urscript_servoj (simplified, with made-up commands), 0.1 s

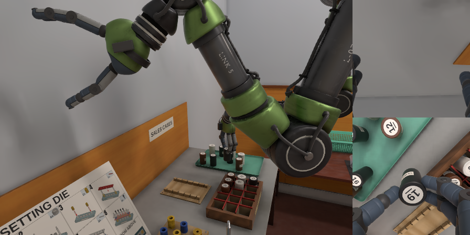R joints -4 -9 101 -32 -66 -125, 454 -251 148, 0 -1 -100, -71 70 -1, 27, tips 0 -22 144, 12 21 146, -12 22 147. L joints 27 14 137 0 -108 0, 559 469 601, 88 46 -13, -11 -6 -99, 126, tips 0 75 145, 12 -74 147, -12 -74 147. Torso joints 813. Base. Camera 201 748 604, 44 -86 -28, -90 -44 -6
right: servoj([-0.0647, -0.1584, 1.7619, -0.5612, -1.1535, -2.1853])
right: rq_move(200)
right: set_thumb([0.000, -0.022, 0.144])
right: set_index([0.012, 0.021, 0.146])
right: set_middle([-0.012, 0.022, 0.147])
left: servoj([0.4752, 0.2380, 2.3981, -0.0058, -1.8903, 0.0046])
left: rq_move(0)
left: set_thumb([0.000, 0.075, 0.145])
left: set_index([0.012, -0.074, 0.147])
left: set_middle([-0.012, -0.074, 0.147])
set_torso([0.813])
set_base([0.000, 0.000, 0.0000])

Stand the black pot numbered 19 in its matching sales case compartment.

right: servoj([-0.2534, -0.2654, 1.8555, -0.6230, -1.2511, -2.0118])
right: rq_move(230)
right: set_thumb([0.000, -0.008, 0.140])
right: set_index([0.012, 0.009, 0.142])
right: set_middle([-0.012, 0.009, 0.143])
set_base([0.000, 0.000, 0.0001])
